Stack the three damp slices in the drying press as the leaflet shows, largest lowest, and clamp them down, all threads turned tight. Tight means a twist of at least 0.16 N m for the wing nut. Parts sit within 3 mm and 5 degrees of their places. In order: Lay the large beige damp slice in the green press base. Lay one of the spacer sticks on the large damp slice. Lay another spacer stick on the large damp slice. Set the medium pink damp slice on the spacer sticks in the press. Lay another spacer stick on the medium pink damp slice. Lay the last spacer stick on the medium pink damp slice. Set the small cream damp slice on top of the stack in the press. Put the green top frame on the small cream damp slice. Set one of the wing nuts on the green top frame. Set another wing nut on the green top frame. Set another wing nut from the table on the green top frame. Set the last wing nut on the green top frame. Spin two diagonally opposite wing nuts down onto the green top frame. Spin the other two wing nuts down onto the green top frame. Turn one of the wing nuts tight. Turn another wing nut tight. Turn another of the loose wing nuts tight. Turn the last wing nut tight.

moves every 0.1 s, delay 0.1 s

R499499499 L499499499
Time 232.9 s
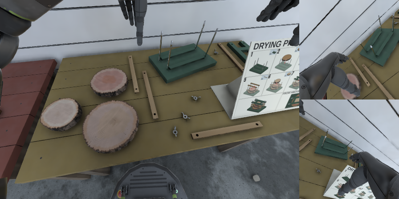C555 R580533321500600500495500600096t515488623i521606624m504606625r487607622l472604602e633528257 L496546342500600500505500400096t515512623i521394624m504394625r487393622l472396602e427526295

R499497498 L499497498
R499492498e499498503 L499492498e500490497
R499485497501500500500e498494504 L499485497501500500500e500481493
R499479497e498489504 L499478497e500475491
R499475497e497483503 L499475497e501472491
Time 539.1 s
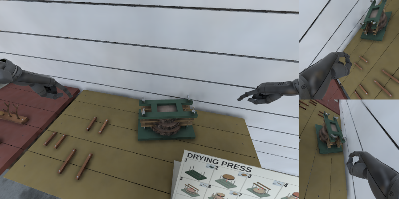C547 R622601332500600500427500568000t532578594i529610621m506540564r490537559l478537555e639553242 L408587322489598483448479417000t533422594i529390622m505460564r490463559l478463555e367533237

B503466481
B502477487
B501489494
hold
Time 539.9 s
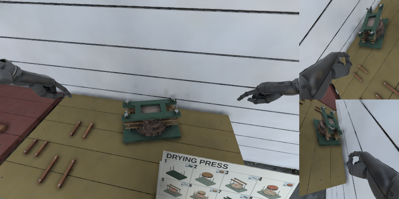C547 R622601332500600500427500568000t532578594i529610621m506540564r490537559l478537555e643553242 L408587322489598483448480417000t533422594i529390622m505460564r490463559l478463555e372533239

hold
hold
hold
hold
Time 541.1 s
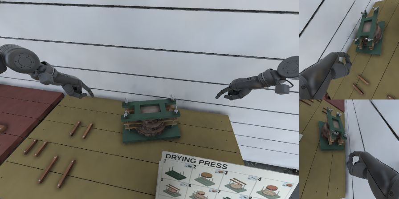C547 R598604342506600496418508557000t532578594i529610621m506540564r490537559l478537555e639557256 L428596332486598483439478423000t533422594i529390622m505460564r490463559l478463555e379523256

R439505524498490496500e476505552 L551522524500508500500
R440505523497490496500e472503551 L549522523500508500500
R440506522497490495500 L543521520500507500500
R441505522498490495500 L536518517501506499500
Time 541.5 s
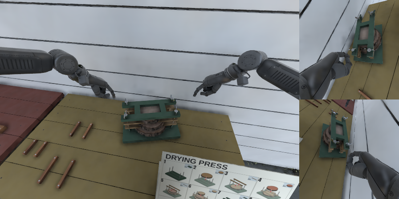C547 R574607351514599493412515544000t532578594i529610621m506540564r490537559l478537555e630559276 L447605342484597484432477431000t533422594i529390622m505460564r490463559l478463555e392520276

R446506520498491496500 L525514511501504499500
R455506516499492497500 L515510506501503499500
R468506511499494497500
R481505505500496498500 L502500500
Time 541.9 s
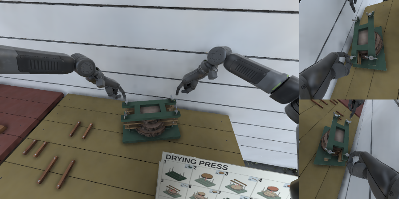C547 R554610358520598493408521533000t532578594i529610621m506540564r490537559l478537555e615561293 L457611346484597485427478435000t533422594i529390622m505460564r490463559l478463555e401523285

R491503502500498499500 L500499499500500500500
hold
hold
hold
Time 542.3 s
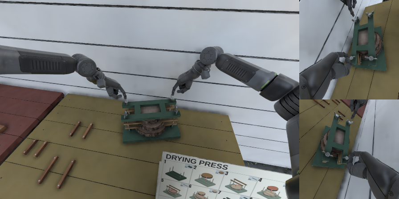C547 R551611360522597493408523530000t532578594i529610621m506540564r490537559l478537555e610561297 L457611346484597485427478435000t533422594i529390622m505460564r490463559l478463555e401524286

hold
hold
R500499498
R501498497
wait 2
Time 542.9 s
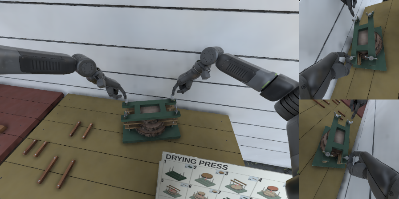C547 R551611360522597493408523530000t532578594i529610621m506540564r490537559l478537555e611561297 L457611346484597485427478435000t533422594i529390622m505460564r490463559l478463555e401524286

hold
R490505501 L490504500
R482512503500499500500 L482509501
R484517502 L484515501
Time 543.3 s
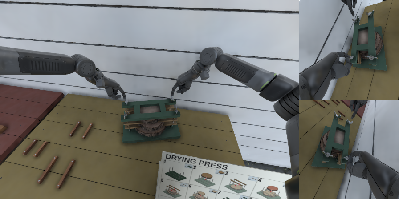C547 R549612360521597493408523531000t532578594i529610621m506540564r490537559l478537555e610562297 L455612347483597485427478435000t533422594i529390622m505460564r490463559l478463555e400524286

R493515501e496503502 L493515501
R501511504e498503500 L501512504501500501500
R506506508501500501500e496501503 L506506507
R509503509e496502503 L510502508
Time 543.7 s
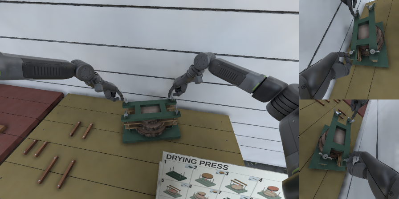C547 R547618362522597493407523530000t532578594i529610621m506540564r490537559l478537555e607564299 L453618348483597485428477435000t533422594i529390622m505460564r490463559l478463555e400528286

R511501507 L511500507
R512499503 L510499504
R514499501 L509499501i500497499
R511499500
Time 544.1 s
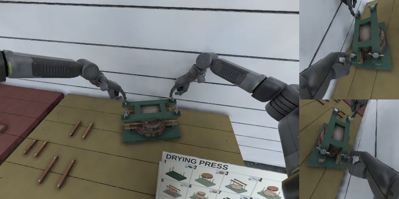C547 R551619364521598493407522529000t532578594i530612620m506540564r490537559l478537555e607564299 L456618351483597485428477435000t533422594i529394623m505460564r490463559l478463555e403529290

Ri498497502
L502498499i500496498
R501499499i498495502
Li501495498
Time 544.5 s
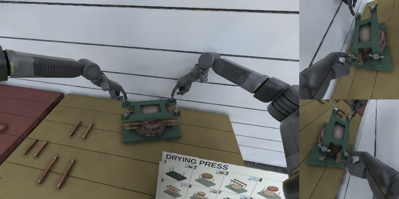C547 R552619364521598493407522530000t532578594i529613620m506540564r490537559l478537555e608564299 L457618351483597485428477435000t533422594i528393623m505460564r490463559l478463555e404528290

Li502494497
Ri499495502
Li502495498
Ri500495502 Li502497499
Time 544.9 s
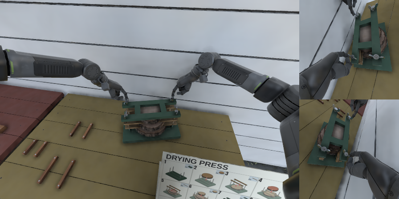C547 R552619364521598493407522530000t532578594i528611621m506540564r490537559l478537555e608564299 L457618351483597485428477435000t533422594i528390621m505460564r490463559l478463555e404528290

hold
Li502497499
hold
R501494499 L501494498
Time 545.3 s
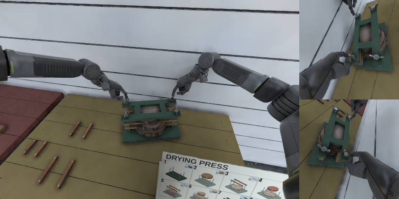C547 R552619364521598493407522530000t532578594i528610622m506540564r490537559l478537555e608564298 L457618351483597485428477435000t533422594i529389621m505460564r490463559l478463555e404528290

R501486499 L501486498i501498499
R501479498 L501479499i501499500
R500478498i501497501 L500478498i501500500
R500483498i501499500 L500484498i500501501
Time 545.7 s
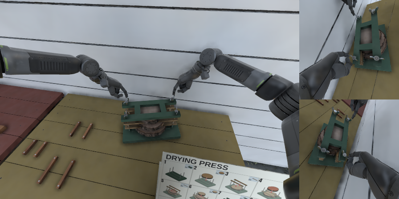C547 R553613364521598493407522530000t532578594i528607623m506540564r490537559l478537555e608563298 L457613351483597486428478435000t533422594i530387620m505460564r490463559l478463555e403526289

Ri500503499 Li499503501
Ri500503499 L499498500
hold
hold
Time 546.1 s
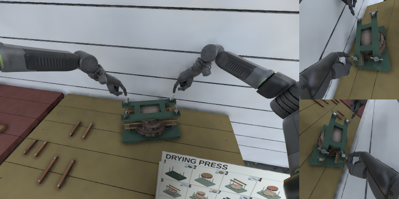C547 R552611365521598493407522530000t532578594i529609622m506540564r490537559l478537555e608561299 L457610351483597485428477435000t533422594i529390621m505460564r490463559l478463555e403525288

R499499499
R498499499 L498498497500499500500 B500500499
R495499500500499500500 L496498497 B500500496
R493499501 L493499496500498500500 B500500493
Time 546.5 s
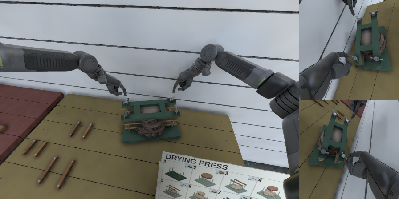C547 R552611365521598493407522530000t532578594i529609622m506540564r490537559l478537555e608561299 L457610351483597485428477434000t533422594i529390621m505460564r490463559l478463555e402525287

R490498503500498500500 L491500496500498500500 B500500490
R488498503500497500500 L489499495500497500500 B500500488
R484498503500497500500 L487499494500497500500 B500500485
R482499504500497500500 L484499492500497500500 B500500483
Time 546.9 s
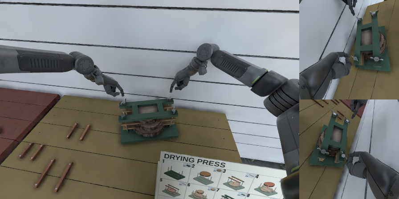C547 R548611366521598494406522526000t532578594i529609622m506540564r490537559l478537555e604561302 L453610349484597485430477432000t533422594i529390621m505460564r490463559l478463555e400524285

R481499505500496500500 L483499491500496500500 B500500481
R479499505500495500500 L481499491500495500500 B500500480
R477499504501495500500 L481499490500495500500 B500500478
R476499504501495500500e479497511 L480499489500496500500 B500500477
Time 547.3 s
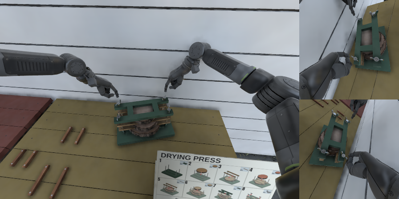C547 R540611368522597495405522521000t532578594i529609622m506540564r490537559l478537555e598562306 L446610346484597484434477428000t533422594i529390621m505460564r490463559l478463555e396524281

R476499504500495500500 L480499488500495500500 B500500476
R476498504500495500500 L480498488500495500500 B500500477
R476499504500495500500 L480499488500495500500 B500500477
R476499503501496500500 L481499488500495500500 B500500477
